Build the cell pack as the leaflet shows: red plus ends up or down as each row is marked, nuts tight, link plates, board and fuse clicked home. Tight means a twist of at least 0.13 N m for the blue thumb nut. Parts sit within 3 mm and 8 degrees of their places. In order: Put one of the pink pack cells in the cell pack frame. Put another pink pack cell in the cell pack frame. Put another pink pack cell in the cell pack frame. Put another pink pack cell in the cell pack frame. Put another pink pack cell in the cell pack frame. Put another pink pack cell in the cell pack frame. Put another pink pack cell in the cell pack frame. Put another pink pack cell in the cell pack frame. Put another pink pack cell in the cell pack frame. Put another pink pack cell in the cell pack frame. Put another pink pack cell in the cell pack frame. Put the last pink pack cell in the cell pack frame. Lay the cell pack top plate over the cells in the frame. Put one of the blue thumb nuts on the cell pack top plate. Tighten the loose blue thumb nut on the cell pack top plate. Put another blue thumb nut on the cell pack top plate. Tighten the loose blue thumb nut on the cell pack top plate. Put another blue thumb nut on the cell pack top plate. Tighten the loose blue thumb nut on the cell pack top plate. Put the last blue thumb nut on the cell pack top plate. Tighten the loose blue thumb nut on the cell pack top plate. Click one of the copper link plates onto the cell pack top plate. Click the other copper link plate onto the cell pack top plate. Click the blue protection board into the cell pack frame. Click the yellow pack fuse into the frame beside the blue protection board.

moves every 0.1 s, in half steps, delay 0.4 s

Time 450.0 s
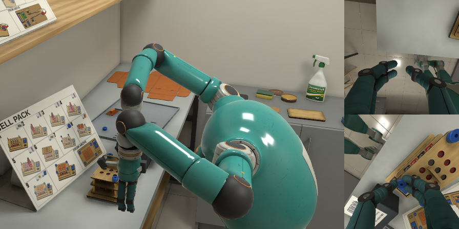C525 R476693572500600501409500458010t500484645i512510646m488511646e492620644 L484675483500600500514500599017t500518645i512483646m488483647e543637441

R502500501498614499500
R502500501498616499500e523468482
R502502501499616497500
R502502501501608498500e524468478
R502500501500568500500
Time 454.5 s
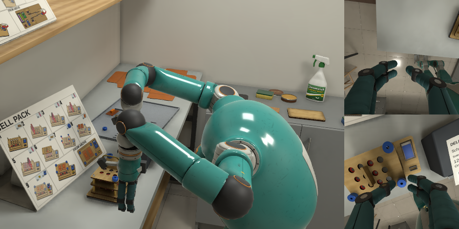C525 R477693573500600500552500585025t500479646i512521647m488520646e484641646 L484675483500600500514500599017t500518645i512483646m488483647e543637441

R500502500500506500500t500505500i500495500m500495500
R500502500500508500500t500505500i500495500
R500502500500508500500t500505500i500495500m500495500
R500502500500514500500t500500499i500495500m500495500
R502500501500530500500t500499500i500495500m500495500
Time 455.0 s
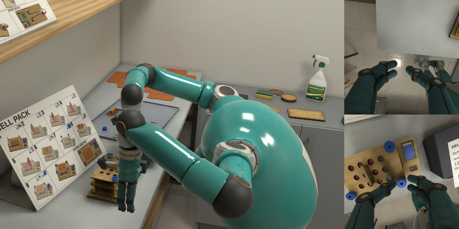C525 R477693573500600500552500586022t500481646i512519647m488519646e484641646 L484675483500600500514500599017t500518645i512483646m488483647e543637441

R502500501498564499500i500495500m500495500e502488501
R500500500498596499500i500500499m500495500
R500500500498612499500t500501500i500499500m500499500e506478500
R500500500498616499500t500506498i500497499m500497498
R500500500498616499500t500511496i500493498m500494497
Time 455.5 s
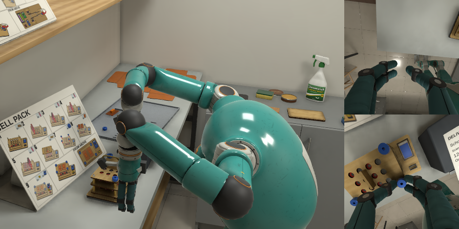C525 R477693572500600500568500573013t500482646i512513647m488512647e484641646 L484675483500600500514500599017t500518645i512483646m488483647e543637441

R500500500499616497500t500513495i500491497m500491496e506480500
R500500500499616497500
R500500500500616500500t500512495i500491497e508476501
R502500501500616500500
R502500501498616499500m500492497e509476499
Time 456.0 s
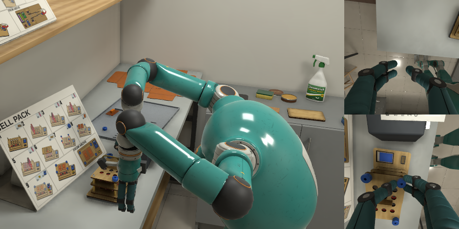C525 R477693572500600500598500478011t500483645i512511646m488510646e485637647 L484675483500600500514500599017t500518645i512483646m488483647e543637441

R502500501498616499500
R502500501498616499500e511472497
R502500501498616499500
R502500501498616499500
R503500499498616499500e511474493
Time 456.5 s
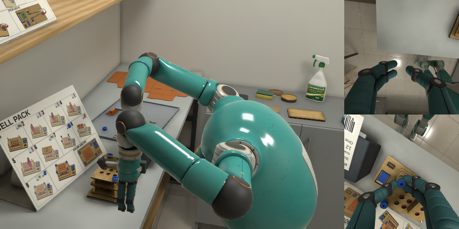C525 R476693573500600500526500403010t500484645i512511647m488510646e488630646 L484675483500600500514500599017t500518645i512483646m488483647e543638441

R503500499498616499500
R503500499498616499500e513472492
R503500499499616497500
R503500499499616497500e516470488
R503500499500616500500
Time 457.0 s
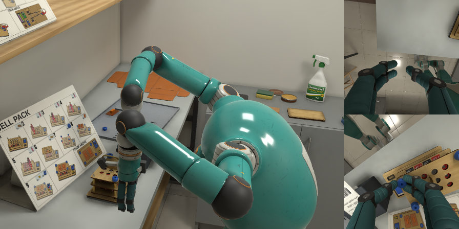C525 R476693573500600500426500432009t500484645i512511647m488510646e490624645 L484675483500600500514500599017t500518645i512483646m488483647e543637441

R503500499500616500500
R501500498498616499500e519468487
R500500500498616499500i500490495m500491496
R502502501500614500500e523466482
R501502498500616500500
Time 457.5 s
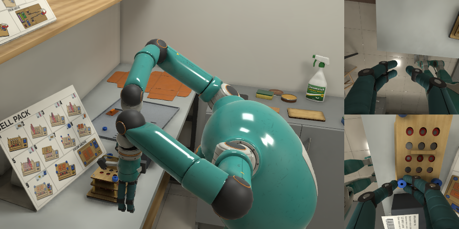C525 R476693573500600500406500534009t500484645i512511647m488510646e494616643 L484675483500600500514500599017t500518645i512483646m488483647e543638441

R500500500498608499500
R500500500498568499500
R500500500500524500500
Rt500507498i500493498m500495499
hold
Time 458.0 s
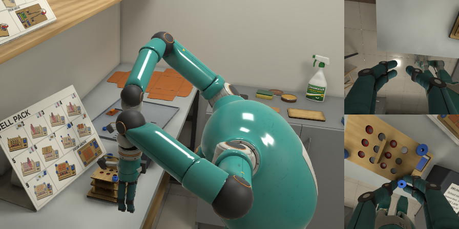C525 R476693573500600500485500599009t500484645i512511646m488510646e500607638 L484675483500600500514500599017t500518645i512483646m488483647e543637441

Rt500506498i500495498m500496498
R500500500500498500500t500502499i500498499m500498499
R502500501500494500500t500500499i500501500m500500499e503496497
R502498501500486500500t500498500i500502500m500502500
R500498500500472500500t500497500i500503500m500503500
R500498500500436500500t500496500i500504500m500505500
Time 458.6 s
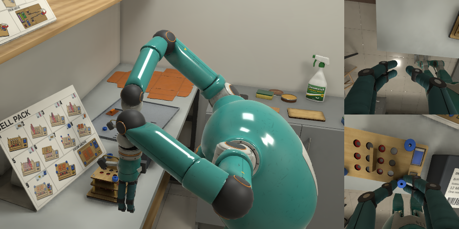C525 R476693573500600500505500600010t500483645i512511646m488510646e501605637 L484675483500600500514500599017t500518645i512483646m488483647e543637441

R500498500502402501500t500496500i500507500m500509500e480526517
R500500500502388501500t500499500
R498500499500384500500i500504500e480532517
R498502499500382500500
R500500500502384501500e481530513
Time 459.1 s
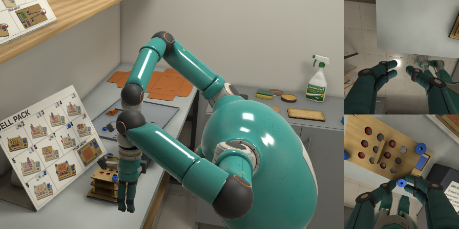C525 R477693573500600500468500595018t500479645i512516647m488514646e500607639 L484675483500600500514500599017t500518645i512483646m488483647e543637441

R500498500502384501500
R500500500500384500500e484528510
R500502500500384500500
R500500500502382501500e487526506
R500500500502382501500
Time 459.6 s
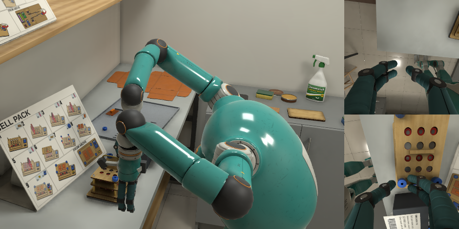C525 R477692573500600500401500516024t500479645i512520647m488520646e494616643 L484675483500600500514500599017t500518645i512483646m488483647e543637441

R500500500502384501500e488526505
R500500500502384501500
R500500500502382501500e489524501
R500500500502382501500
R500500500500384500500e492522506
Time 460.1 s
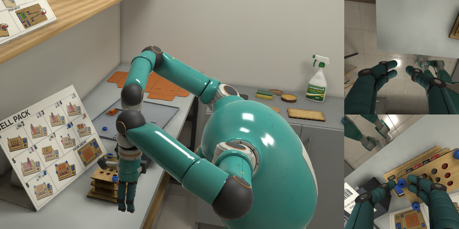C525 R477693572500600500441500420024t500479645i512520647m488520646e490624645 L484675483500600500514500599017t500518645i512483646m488483647e543637441

R500500500500384500500
R500500500502384501500
R500500500502384501500e493518496
R500500500502382501500
R500500500502384501500
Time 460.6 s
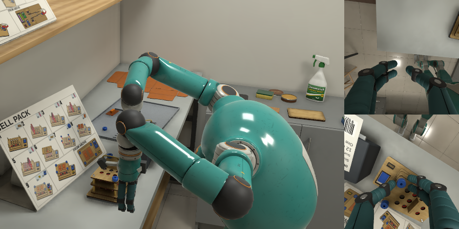C525 R477693573500600500544500410024t500479645i512520647m488520646e488630647 L484675483500600500514500599017t500518645i512483646m488483647e543637441

R500502500502384501500e494518498
R500500500502384501500
R500500500500382500500
R500500500500382500500e495520503
R500500500501390503500
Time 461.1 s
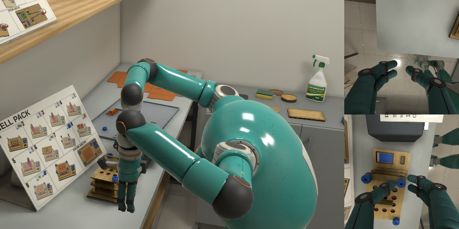C525 R477693573500600500600500498024t500479645i512520647m488520646e485637647 L484675483500600500514500599017t500518645i512483646m488483647e543637441

R501500498501432503500
R500500500500476500500
hold
R500500500
Rt500504500i500495500m500497500
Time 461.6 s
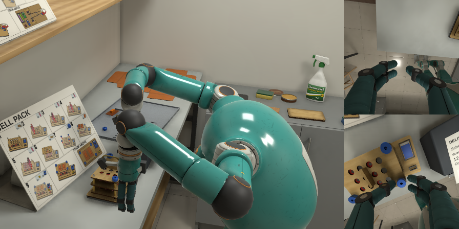C525 R477693573500600500553500585024t500479645i512520647m488520646e484642646 L484675483500600500514500599017t500518645i512483646m488483647e543637441

R500502500500502500500t500505500m500496500
R500502500500504500500i500495500m500496500
R500502500500508500500t500502500i500494500m500496500
R500502500500510500500t500499500i500495500m500496500
R500502500500516500500i500494500m500496500
R500500500500528500500i500499500m500496501
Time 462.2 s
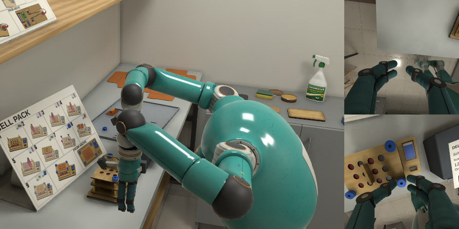C525 R477693573500600500550500587019t500482645i512517647m488519646e484642646 L484675483500600500514500599017t500518645i512483646m488483647e543637441

R500500500500562500500m500496501e503484503
R500500500498596499500m500495500
R500500500498612499500m500494500
R500500500499616497500t500505498i500495498m500496498e506478500
R500500500499616497500t500509497i500492497m500494497
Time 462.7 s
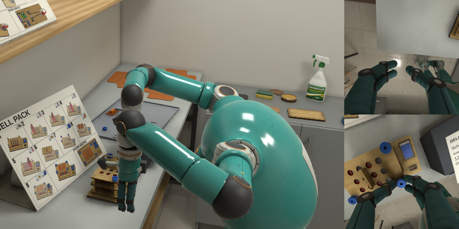C525 R477693573500600500562500579014t500481646i512512647m488513647e484642646 L484675483500600500514500599017t500518645i512483646m488483647e543637441

R498500499498616499500t500513495i500490496m500491495
R500500500500616500500e506480500
R500500500500616500500
R500500500498616499500e509474499
R502500501498616499500
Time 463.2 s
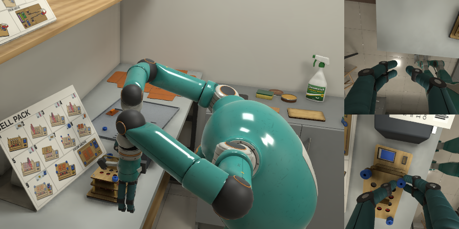C525 R477693573500600500600500491011t500482645i512511646m488510647e485637647 L484675483500600500514500599017t500518645i512483646m488483647e543637441

R502500501498616499500
R502500501498616499500e509478499
R502500501498616499500
R502500501499616497500e512472495
R502500501499616497500
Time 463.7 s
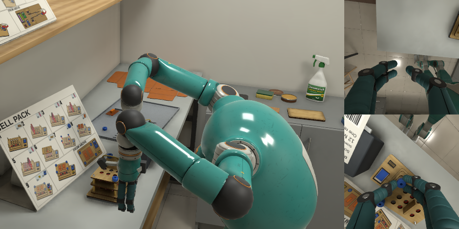C525 R476693572500600500538500408010t500483645i512510646m488509646e487631646 L484675483500600500514500599017t500518645i512483646m488483647e543637441

R502500501500616500500
R503500499500616500500e513470492
R503500499498616499500
R503500499498616499500e515470492
R503500499498616499500
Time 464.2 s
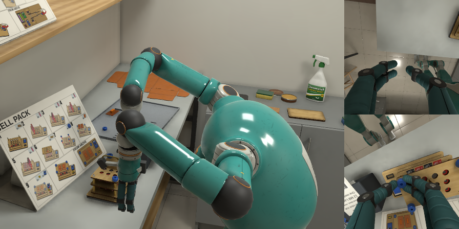C525 R476693573500600500436500423009t500484645i512510646m488510646e490624645 L484675483500600500514500599017t500518645i512483646m488483647e543638441

R503500499498616499500e518470489
R503500499498616499500
R503500499500616500500e520468483
R503500499500616500500
R501500498498614499500e521468480
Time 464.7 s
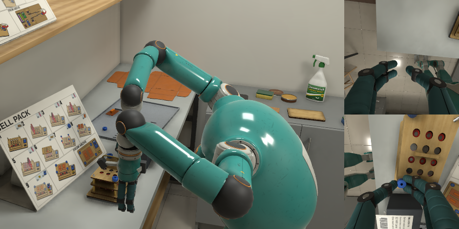C525 R476693573500600500402500521009t500484645i512511646m488510646e494617643 L484675483500600500514500599017t500518645i512483646m488483647e543637441

R500500500498608499500
R500500500500568500500
R500500500500524500500
Rt500508497m500493498
Rt500506498i500492497m500495498
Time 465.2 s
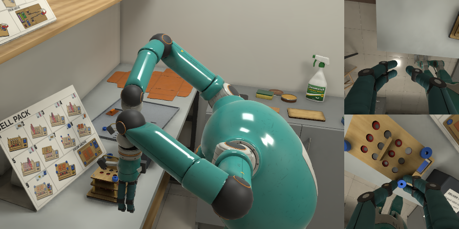C525 R476693573500600500473500596009t500484645i512511646m488510646e499608639 L484675483500600500514500599017t500518645i512483646m488483647e543637441

Rt500505498i500494498m500496498
R500500500500498500500t500502499i500498499m500499499
R503500499500494500500t500499500i500501500m500501500
R503498499500486500500t500498500i500502500m500502500
R500498500500472500500t500497500i500503500m500503500
R500498500500436500500t500496500i500504500m500504500e489516509
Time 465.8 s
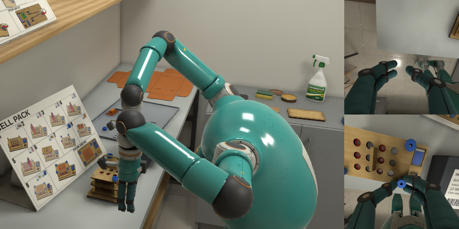C525 R476693573500600500503500600010t500483645i512511646m488510646e501606638 L484675483500600500514500599017t500518645i512483646m488483647e543637441

R500498500502402501500t500496500i500508499m500508500
R500498500502386501500t500499500m500507500
R498500499500384500500i500504500e480530517
R500502500500384500500
R500500500502384501500
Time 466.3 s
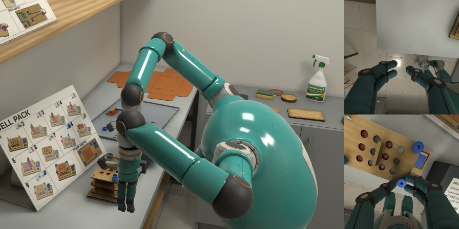C525 R477693573500600500477500597017t500480645i512515647m488513646e499608639 L484675483500600500514500599017t500518645i512483646m488483647e543637441

R500500500502384501500m500501500e484528510
R498500499502384501500
R500500500502382501500e487526508
R500500500500384500500
R500500500500384500500e487526506
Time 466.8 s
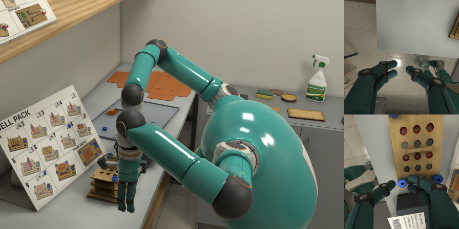C525 R477693573500600500403500525025t500479645i512521647m488520646e494617643 L484675483500600500514500599017t500518645i512483646m488483647e543637441

R500500500502384501500
R500500500502382501500
R500502500502384501500e491524503
R500500500502384501500
R500498500502382501500e493518502
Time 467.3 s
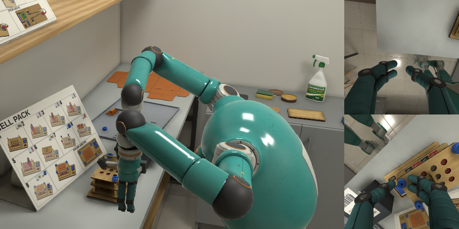C525 R477693573500600500433500426025t500479645i512521647m488521646e490624646 L484675483500600500514500599017t500518645i512483646m488483647e543637441

R500500500500382500500
R500500500502384501500
R500502500502384501500e492524499
R500500500502384501500
R500500500502382501500e494518498
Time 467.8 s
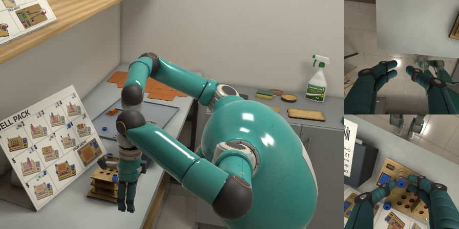C525 R477693573500600500536500407025t500479645i512521647m488521646e487631646 L484675483500600500514500599017t500518645i512483646m488483647e543637441

R500500500502384501500
R500500500502384501500e494518498
R501500498500384500500
R500500500500384500500e496514499
R500500500502390501500
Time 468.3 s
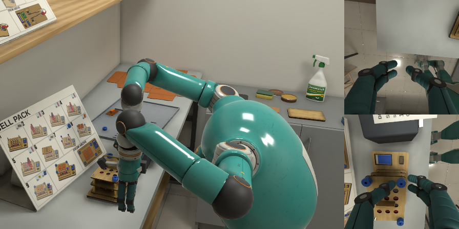C525 R477693573500600500599500489025t500479645i512521647m488521646e485637647 L484675483500600500514500599017t500518645i512483646m488483647e543637441

R500500500501430503500
hold
R500500500
hold
Rt500503500i500496500m500496500
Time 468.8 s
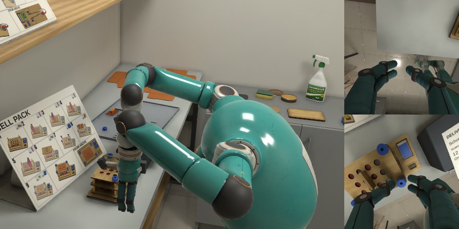C525 R477693573500600500558500582025t500479645i512521647m488521646e484642646 L484675483500600500514500599017t500518645i512483646m488483647e543637441

R500500500501502498500t500504500i500495500m500495500
R500502500501504498500i500495500
R500502500500506500500t500504500i500495500m500495500
R500502500500508500500t500499500i500495500m500495500
R500502500500516500500i500495500m500495500
R500502500500530500500i500495500m500495500
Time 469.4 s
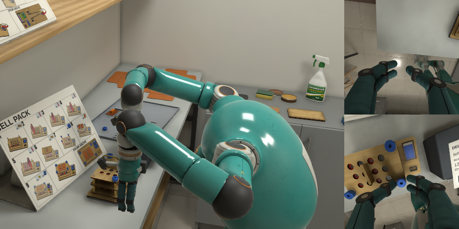C525 R477693573500600500549500587019t500481645i512517647m488517646e484642646 L484675483500600500514500599017t500518645i512483646m488483647e543637441

R500500500498562499500i500499500m500495500
R500500500498596499500m500495500e503482503
R500500500498612499500t500508497i500494497m500494497
R498500499498614499500t500517493i500486494m500487493e506478500
R498500499500614500500t500525487i500480490m500481489
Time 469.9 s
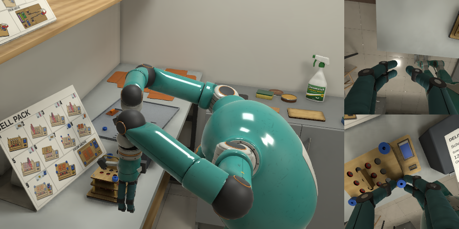C525 R477693573500600500566499575014t500481645i512512647m488511647e484642646 L484675483500600500514500599017t500518645i512483646m488483647e543637441

R500498500500616500500t500525488i500480491
R500498500498616499500i500480490m500482491e508476502
R500498500498614499500m500483492
R502498501498614499500
R502498501498614499500e508478501
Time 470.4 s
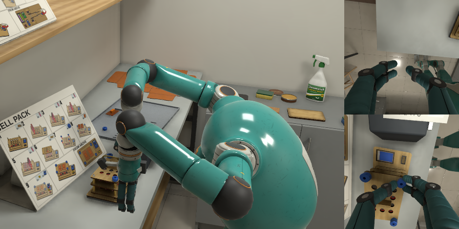C525 R477693572500600500598500482008t500484644i512510646m488508645e485638647 L484675483500600500514500599017t500518645i512483646m488483647e543638441

R502498501498616499500
R502498501500616500500e509474497
R502498501500614500500
R503500499498614499500e511472497
R503498499498616499500
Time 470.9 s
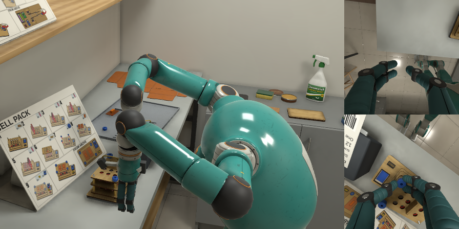C525 R476693572500600500531500405008t500484644i512510646m488508646e487632647 L484675483500600500514500599017t500518645i512483646m488483647e543637441

R503498499498614499500
R503500499498614499500e513472494
R503498499498610499500
R503498499498596499500
R503500499498578499500e511480493
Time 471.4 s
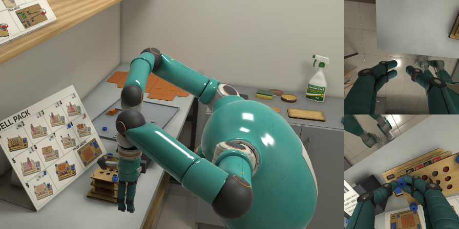C525 R476693573499600500430500428008t500484644i512510646m488508646e490625646 L484675483500600500514500599017t500518645i512483646m488483647e543637441

R503500499500568500500
R503500499500568500500t500520490i500481491m500485492
R501500498498568499500t500521489i500480490m500484492
R501500498499566497500t500523489i500479490m500483492e511480491
R501498498499566497500
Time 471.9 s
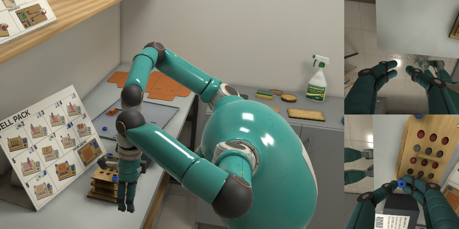C525 R476693573500600500400500508008t500485644i512510646m488508646e493619644 L484675483500600500514500599017t500518645i512483646m488483647e543637441

R501500498500568500500t500520490i500481491m500485493
R501500498500568500500t500516493i500483493m500488495
R501500498500566500500t500519491i500481491m500486493
R501500498500566500500t500522489i500480490m500483492
R501500498500568500500t500523488i500478489m500482491e514478490
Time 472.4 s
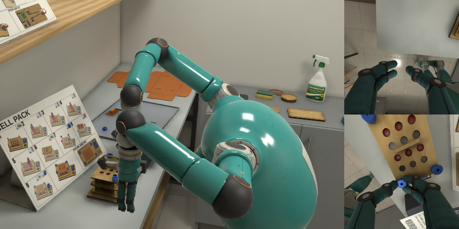C525 R476693573500600500425500566008t500485644i512510646m488508646e495614642 L484675483500600500514500599017t500518645i512483646m488483647e543637441

R500500500498568499500
R500500500498562499500t500520490i500480490m500485492
R500500500500538500500t500519491i500481491m500486493
R500500500500514500500t500515493i500484493m500489495
hold
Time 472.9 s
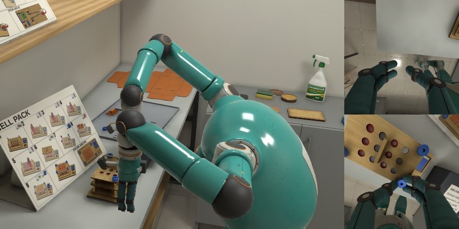C525 R477693573500600501479500598008t500485644i512510646m488508646e498610640 L484675483500600500514500599017t500518645i512483646m488483647e543637441

hold
Rt500508497i500492497m500494498
R501498498500498500500t500501500i500500501m500499500
R501498498500496500500t500499500i500502500m500501500
R500498500500494500500t500498500i500502500m500503500
R500498500500494500500t500497499i500503499m500503499
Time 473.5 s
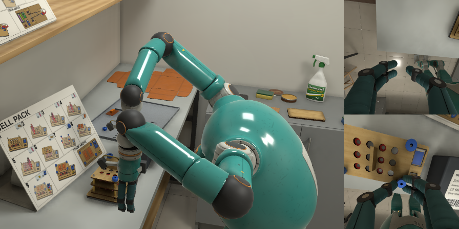C525 R477693573500600500502500600008t500484644i512510646m488508646e500608639 L484675483500600500514500599017t500518645i512483646m488483647e543637441

R500498500500490500500t500495500i500507500m500509500
R500500500500480500500i500508500m500510500e500500500
R500500500500464500500t500498501i500506500m500508500
R502500501500434500500t500501501m500503500
R500500500500408500500t500501501
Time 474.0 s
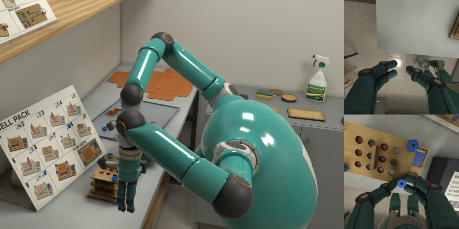C525 R477693573500600500497500600015t500481644i512514646m488512646e499608639 L484675483500600500514500599017t500518645i512483646m488483647e543637441

R500500500502396501500e484526512
R500500500502392501500
R500500500500392500500
R498500499500392500500e486526512
R500500500502392501500
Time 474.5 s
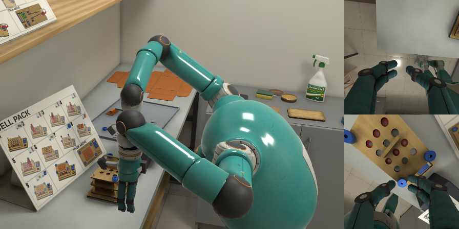C525 R477693573500600500443500582025t500479645i512521646m488520646e497612641 L484675483500600500514500599017t500518645i512483646m488483647e543637441

R500500500502392501500
R500500500500392500500e487526508
R500500500500392500500
R500500500502392501500e490522505
R500502500502394501500
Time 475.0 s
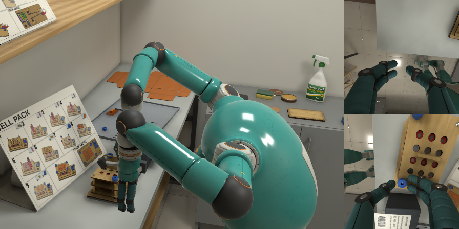C525 R477693572500600500400500495025t500479645i512521646m488520646e493619644 L484675483500600500514500599017t500518645i512483646m488483647e543637441

R500500500500392500500e491522503
R500500500500392500500
R498500499502392501500
R500500500502400501500e494516500
R500500500500438500500
